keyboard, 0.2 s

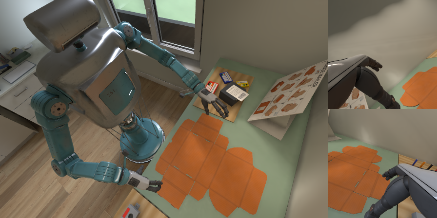R -172 741 108, 24 91 35, 75 6 -65, 96, tips 15 -12 123, 21 106 124, 4 106 125. L 161 665 371, 34 74 -58, -50 67 55, 96, tips 15 12 123, 21 -106 124, 4 -106 125. Base. Camera 1638, -12 84 53, 99 15 0

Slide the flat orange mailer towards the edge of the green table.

L> a10 f47 w30 q6 j15
